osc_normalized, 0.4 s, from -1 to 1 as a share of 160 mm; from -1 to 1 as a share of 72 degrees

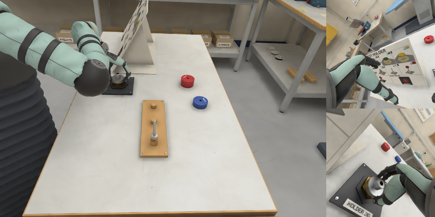R 411 -243 44, 0 -1 -100, 70 -72 1, 43, tips 1 11 103, 20 68 105, 5 65 105. L 460 -82 333, 0 0 -100, -100 0 0, 81, tips 13 10 103, 18 -89 104, 3 -90 105. Base. Camera 19 -908 525, 54 55 -64, 74 -67 5

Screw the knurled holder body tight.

[0.000, 0.000, 0.000, 0.000, 0.000, 0.000, -0.31, 0.041, 0.000, 0.002, 0.000, 0.000, 0.000, 0.003, 0.009, 0.004, 0.000, 0.000, 0.000, 0.000, 0.000, 0.000, -1.00, 0.000, 0.000, 0.000, 0.000, 0.000, 0.000, 0.000, 0.000, 0.000, 0.000, 0.000, 0.000]
